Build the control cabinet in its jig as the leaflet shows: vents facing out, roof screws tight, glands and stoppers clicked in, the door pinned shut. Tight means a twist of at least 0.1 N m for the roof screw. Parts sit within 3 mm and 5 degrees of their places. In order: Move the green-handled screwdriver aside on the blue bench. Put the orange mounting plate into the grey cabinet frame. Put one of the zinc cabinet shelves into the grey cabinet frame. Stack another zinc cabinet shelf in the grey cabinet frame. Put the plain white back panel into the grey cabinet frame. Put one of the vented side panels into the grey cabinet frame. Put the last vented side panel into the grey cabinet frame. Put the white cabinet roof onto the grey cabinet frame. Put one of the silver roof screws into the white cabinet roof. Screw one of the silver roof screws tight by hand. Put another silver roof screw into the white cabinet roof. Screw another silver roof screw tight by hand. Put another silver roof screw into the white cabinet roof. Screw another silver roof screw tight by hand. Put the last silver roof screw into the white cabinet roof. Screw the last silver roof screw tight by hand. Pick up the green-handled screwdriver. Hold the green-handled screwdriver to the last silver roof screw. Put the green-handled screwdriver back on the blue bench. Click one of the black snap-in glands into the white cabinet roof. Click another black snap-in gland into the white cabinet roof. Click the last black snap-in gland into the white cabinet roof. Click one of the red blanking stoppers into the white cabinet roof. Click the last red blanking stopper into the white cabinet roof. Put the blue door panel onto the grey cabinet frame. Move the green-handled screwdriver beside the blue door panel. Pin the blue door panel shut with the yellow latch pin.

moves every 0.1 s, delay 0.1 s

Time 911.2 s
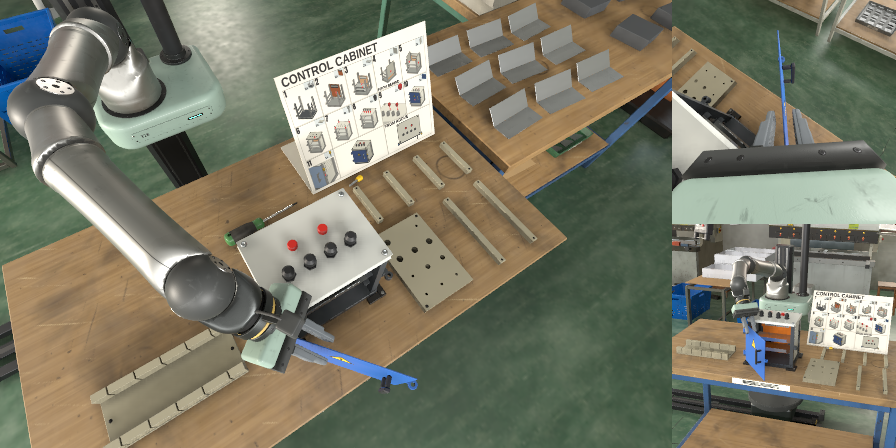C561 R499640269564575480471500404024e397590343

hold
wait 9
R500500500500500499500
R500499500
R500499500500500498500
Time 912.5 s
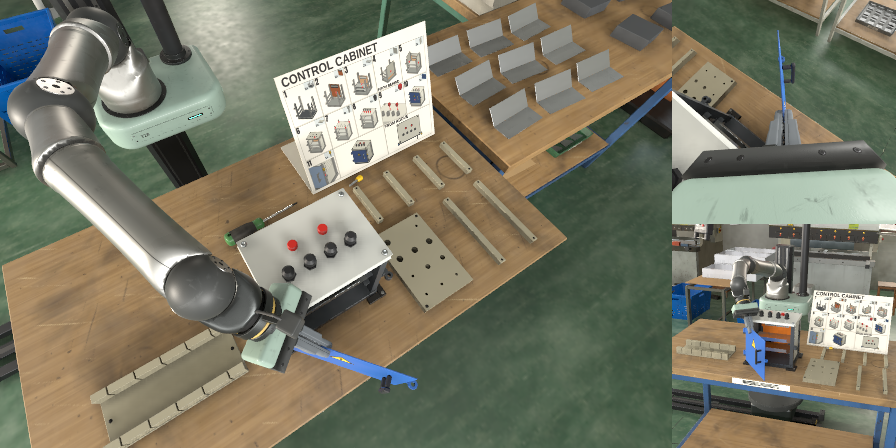C561 R499640269564574480471500404002e397590343

R500498501500498498500
R501499503499496498500
R502499504499495499500
R501499504500494499500
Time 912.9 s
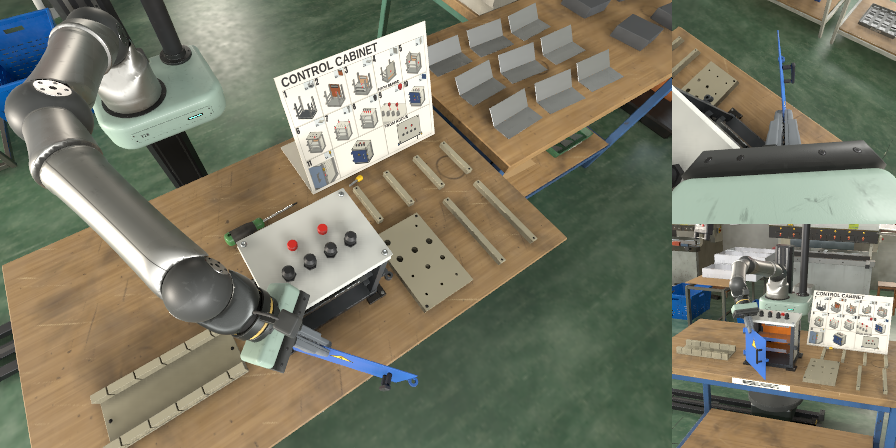C561 R499639270565574483475500403002e396591343

R501499504500494499500
R501499504500494499500
R501499504500495499500
R501500503500496499500
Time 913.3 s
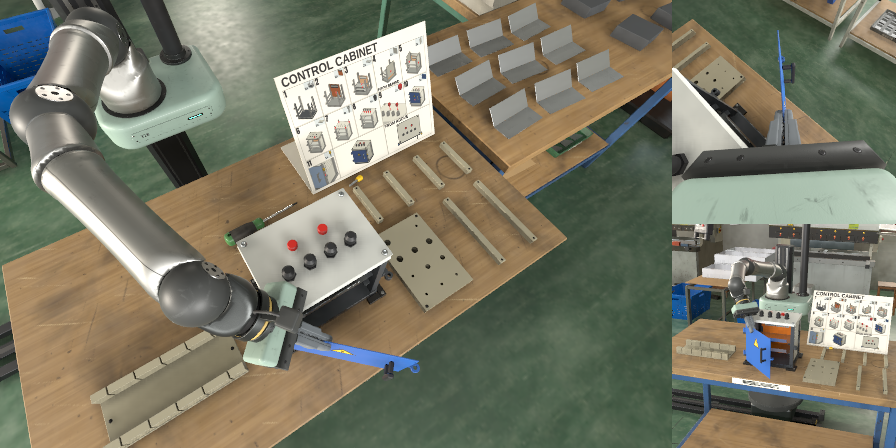C561 R499639272567574488483500402002e396593343

R501499502
hold
R500499500500500499500
hold
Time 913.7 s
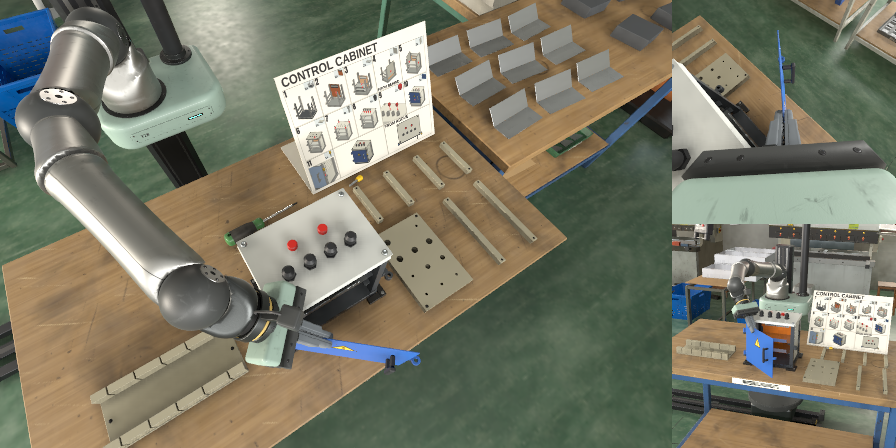C561 R500640273567574491487500401002e397594342

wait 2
R500499501500498499500
R500499503500496499500
R501500504500496500500
R501500504500496500500
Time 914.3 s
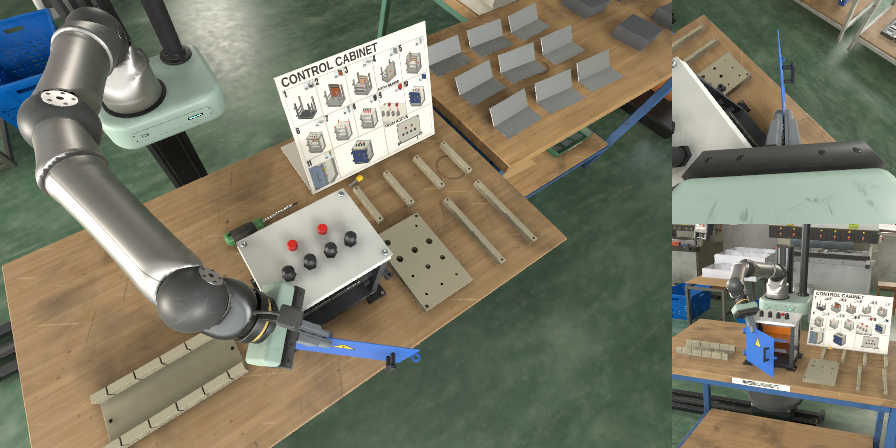C561 R500639273568573493490500401002e397595342

R500499503500496499500
R500499503500497499500
R500499502500498499500
hold
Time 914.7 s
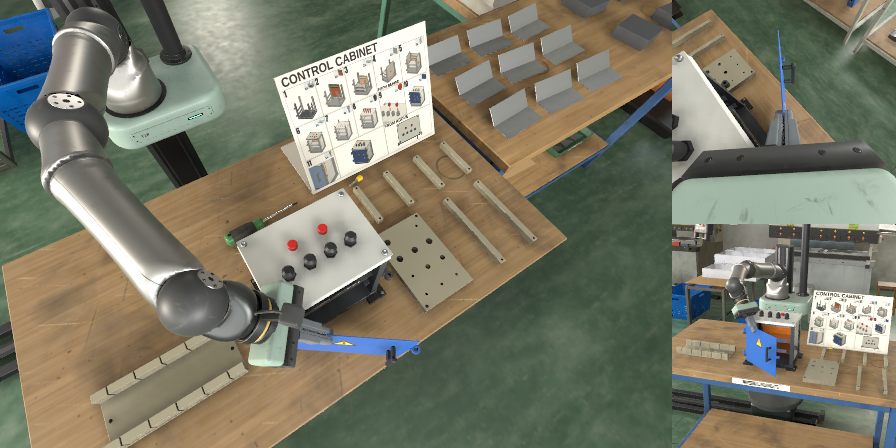C561 R500640274567574497495500400002e399596343

hold
R499498499500502499500
R499497497500505500500
R499493498500504500500
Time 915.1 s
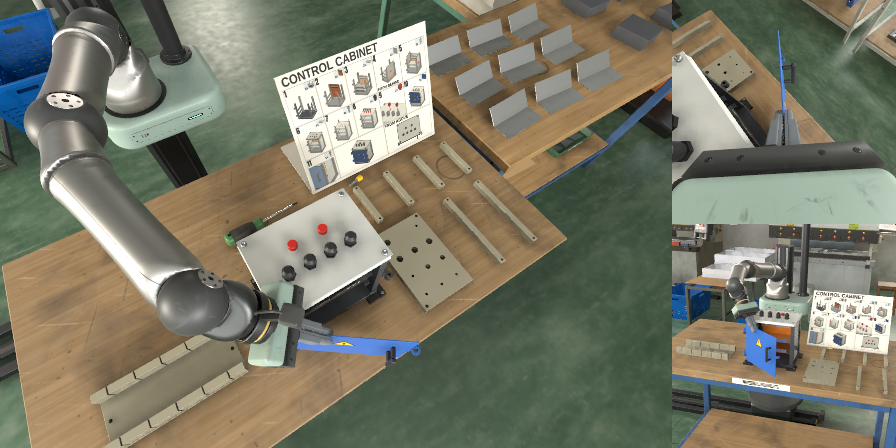C561 R500640274567574495493500400002e398596343

R499489499
R499489500
R500490500
hold
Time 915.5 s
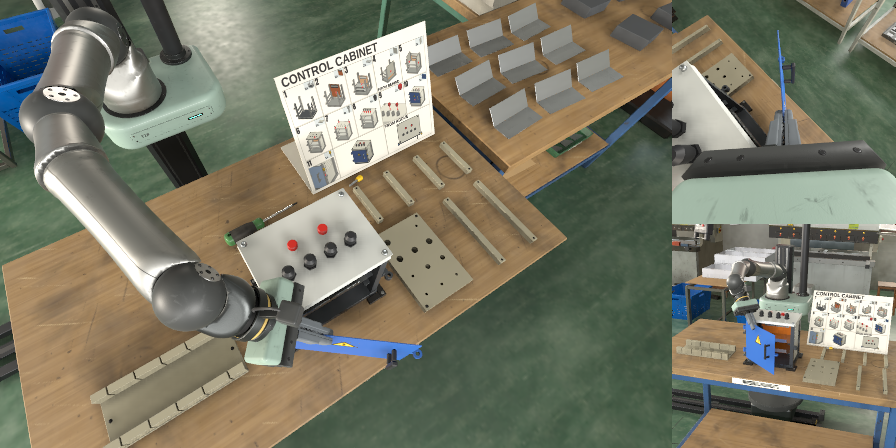C561 R500636273567574494491500400002e398593343

hold
hold
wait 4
R501498502500498499500
R501497504500495499500
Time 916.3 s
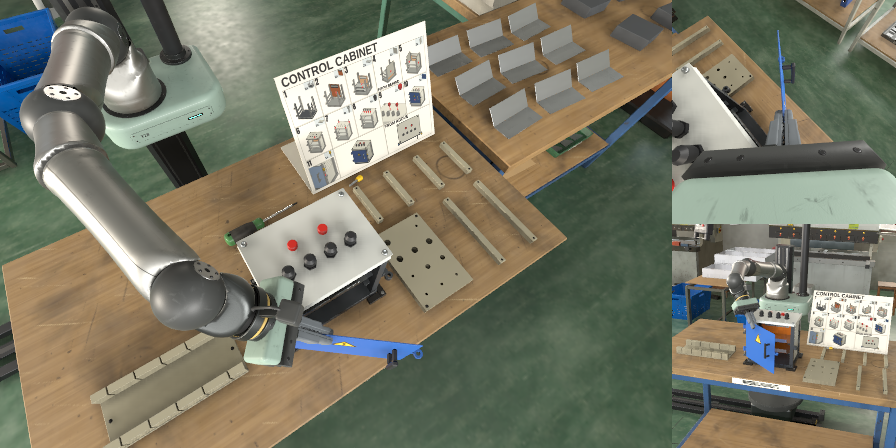C561 R500635273567574494491500400002e399593343

R501498505500493500500
R501498507500491500500
R500499508500490500500
R499500507501491500500
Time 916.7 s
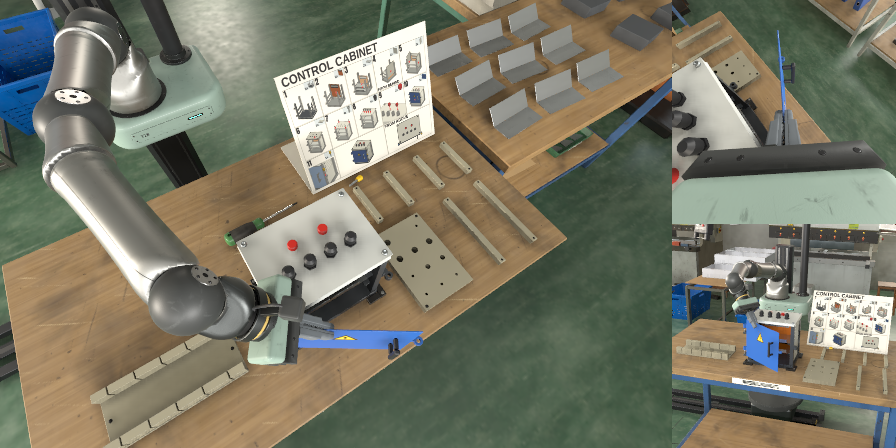C561 R500634276567574501501500400002e402595344

R498499505500492499500
R498499505500493499500
R498499503500496500500
hold
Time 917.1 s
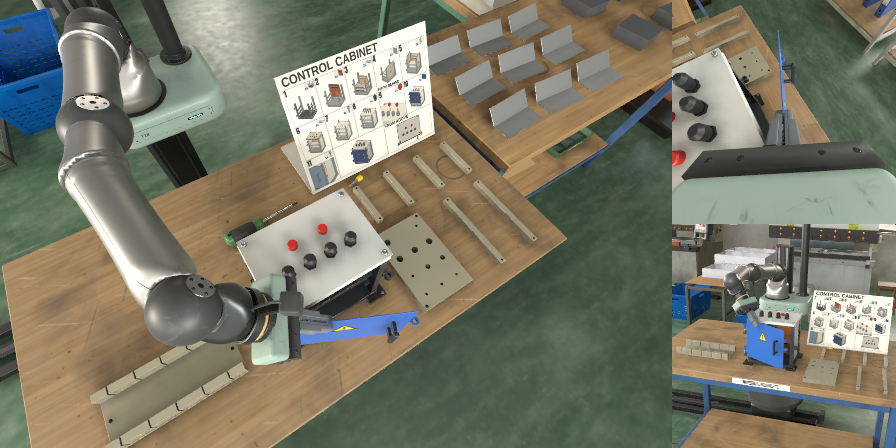C561 R500634278567574510514500401002e407599345

hold
hold
hold
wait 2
R500502499
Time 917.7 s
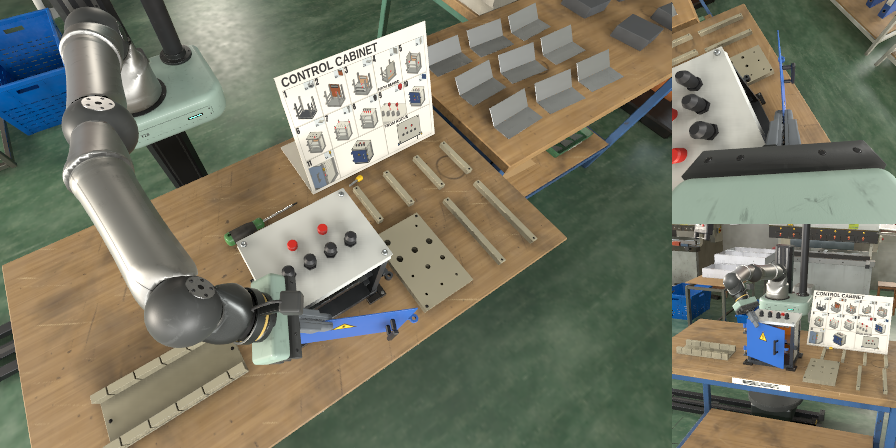C561 R500634279567574510515500401002e408600346

R500504499
R500505499
R499504500
R499504500
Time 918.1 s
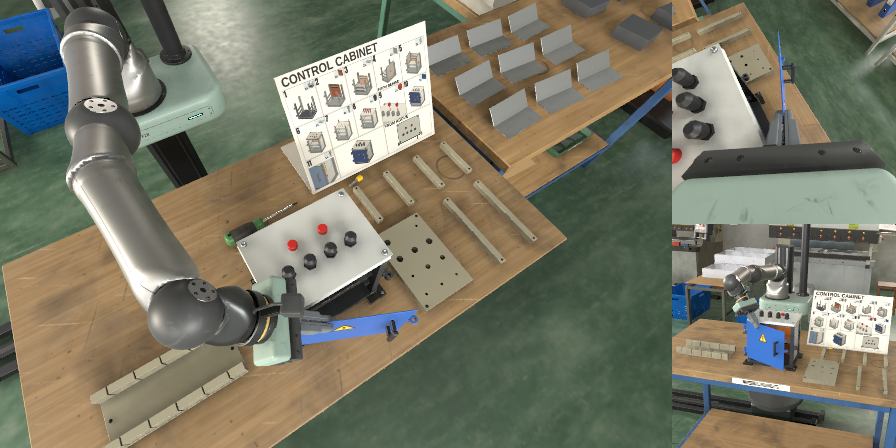C561 R500636278567574510515500401002e408601346

R499503499
hold
hold
hold
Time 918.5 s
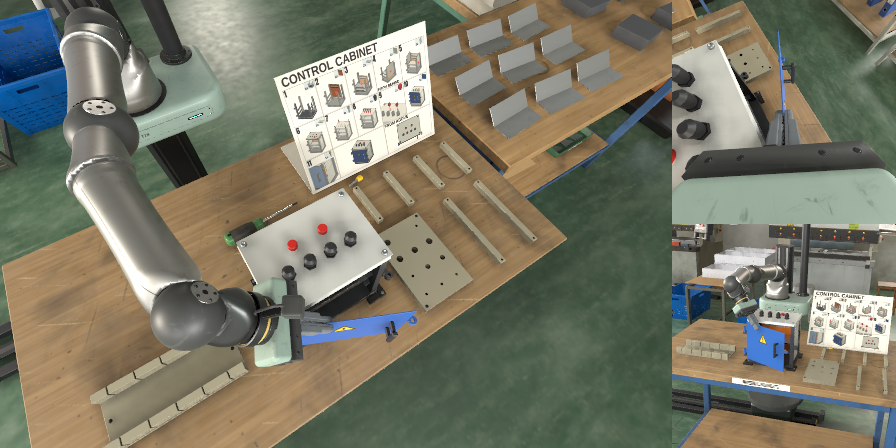C561 R500638278567574510515500401002e407601345

R499501500
R499504500
R499505500
R499504499
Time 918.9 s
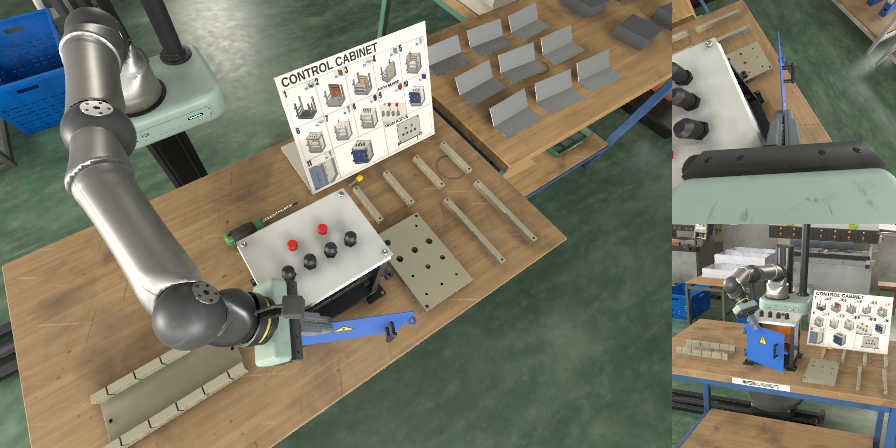C561 R500639278567574510515500401002e406601345

hold
hold
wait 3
R500501500500500499515
R500501500500500499506
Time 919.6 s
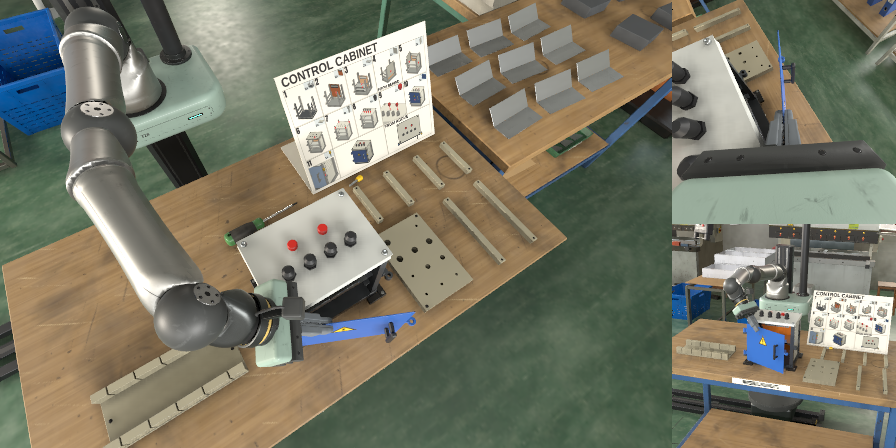C561 R500640278567574510515500401002e407601345

R500500500500499500500
hold
hold
hold
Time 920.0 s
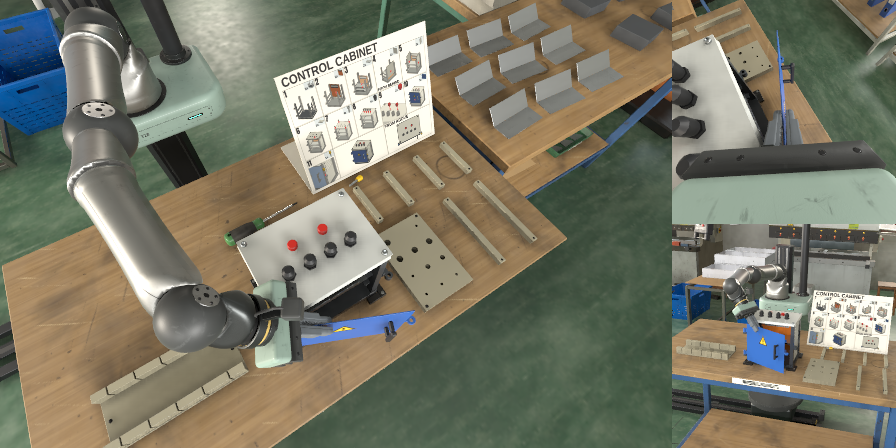C561 R500640278567574511516500401006e407602345

R498493500
R496485500500500500504
R494478499500501500500
R495477500502502499520
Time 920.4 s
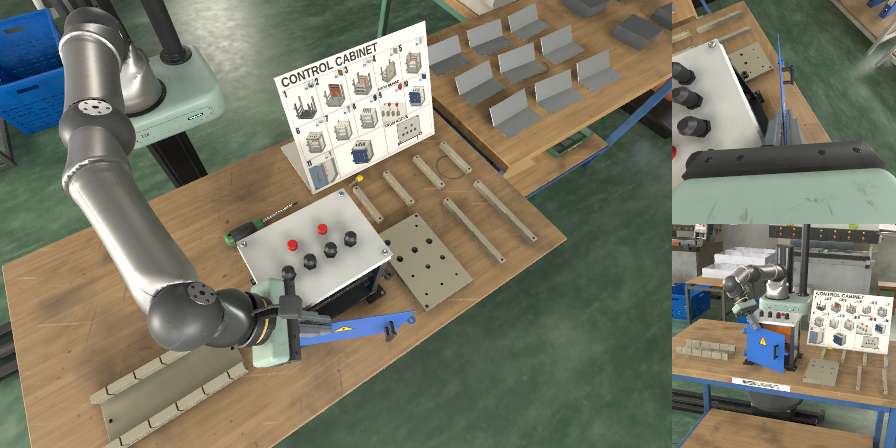C561 R498635278567574511515500401009e406599345

R498481503507505498500
R502488505512509497519
R504492506514511496500
R504492506515512496520e481499493
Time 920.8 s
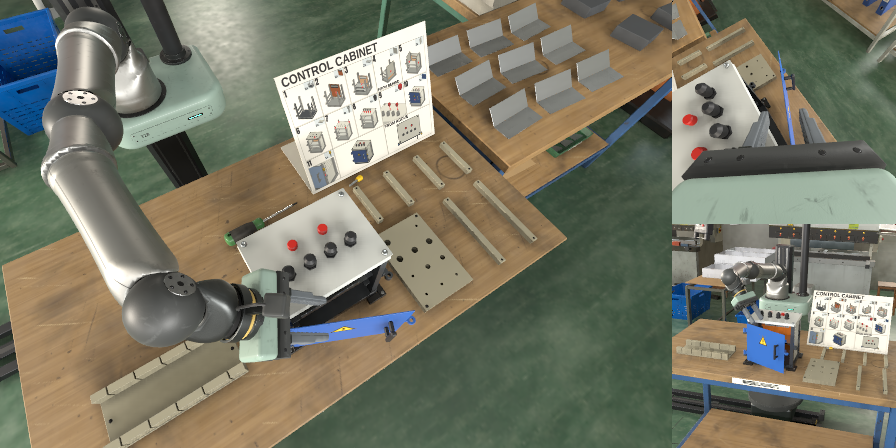C561 R498628280571570512505512401047e401595344

R504492506515512496500e482499494
R504493505514511495520
R504493506514511495500
R503493505515511496519
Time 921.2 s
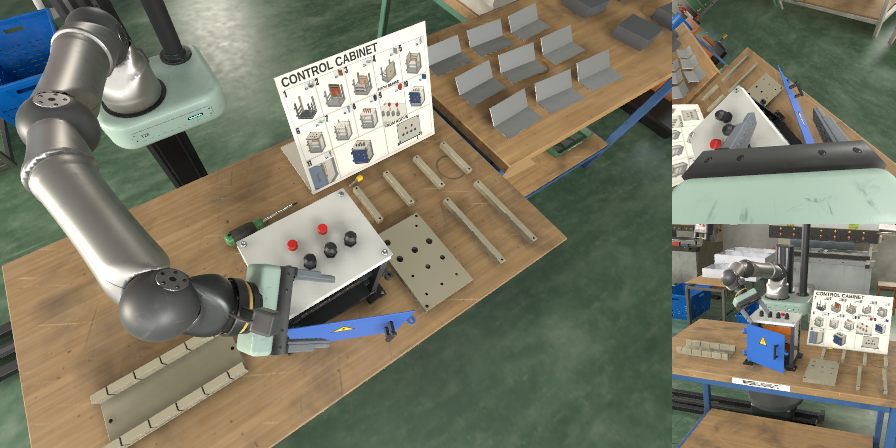C561 R500625282578561514490534407087e393594341

R504494506515511496500
R504496506513511496504
R502505505509507497500
R501515505505503498500
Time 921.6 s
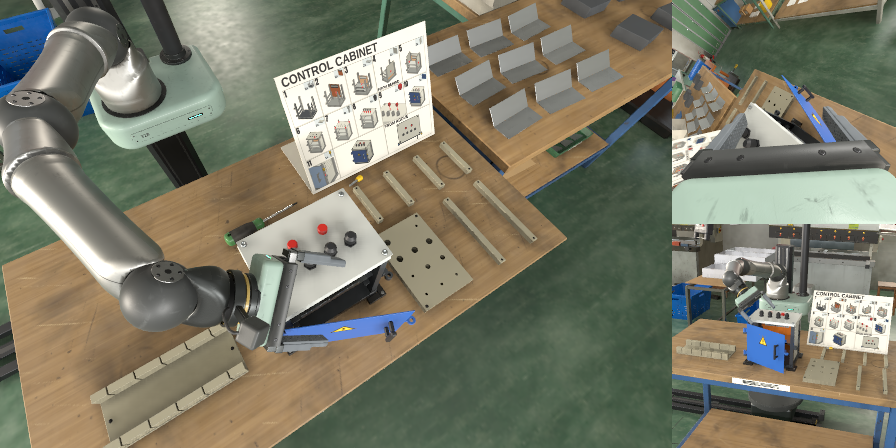C561 R502623285583554512478553418110e387593340

R500515505
R498508507
R497502507500498500500
R497501506500496499500
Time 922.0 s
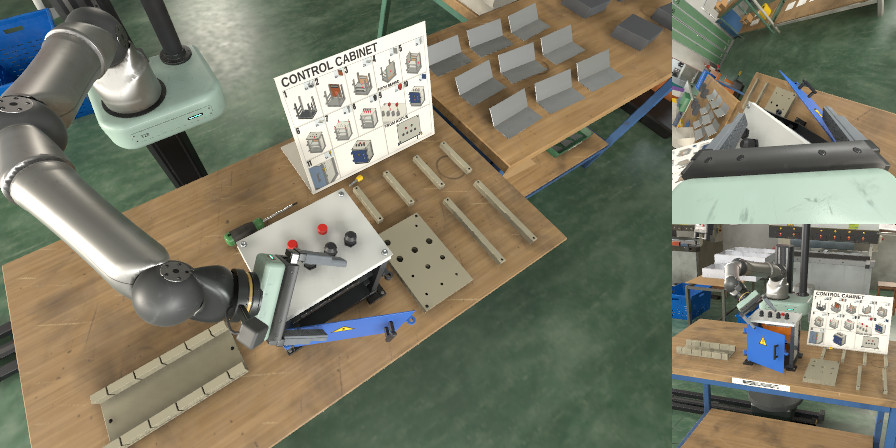C561 R502628287584552513477556420110e384594339

hold
R500500501500499500500
hold
hold
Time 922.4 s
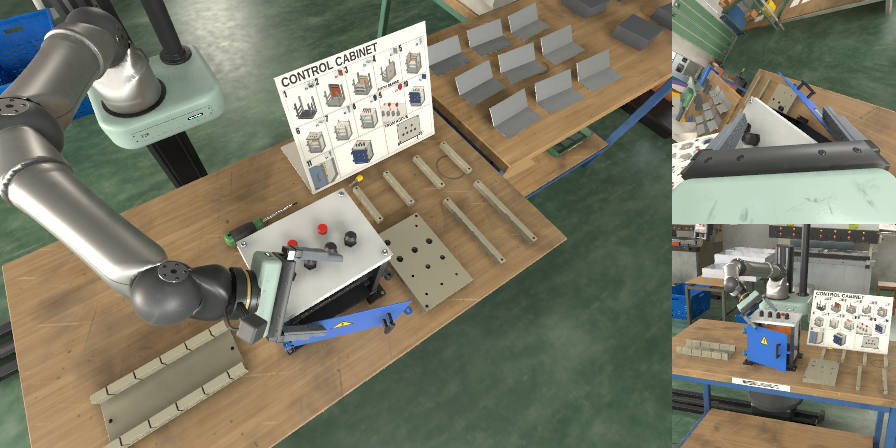C561 R501628288584552516481556420110e383595339

hold
R498500502500497500500
R497500504500494499500
R497500505500493498500
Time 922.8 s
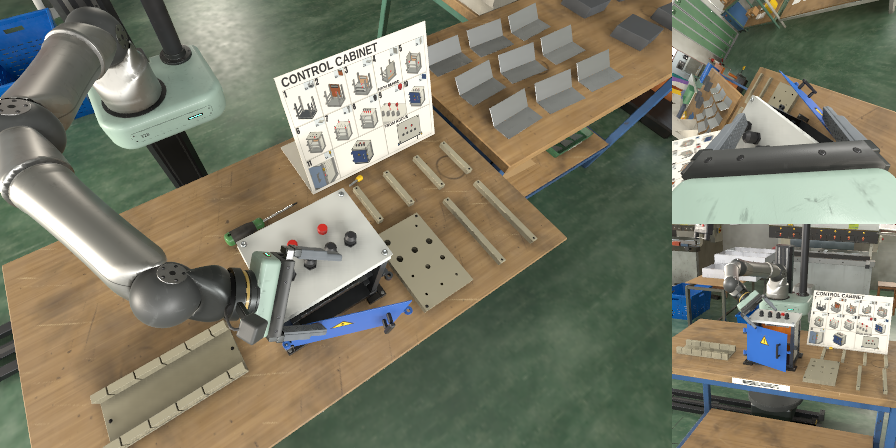C561 R500628289584551519484556419110e384596338

R496500506501492498500
R495500506501492499500
R496500505500493499500
R496500504499493498500
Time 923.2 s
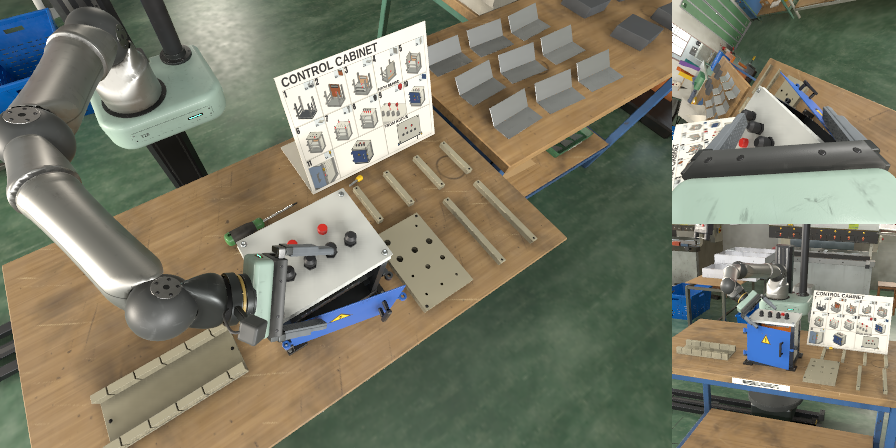C561 R499628291582549528494557418110e385598338

R496500504499493499500
R497500504499495499500
R498500504499496499500
R497501503499495499500
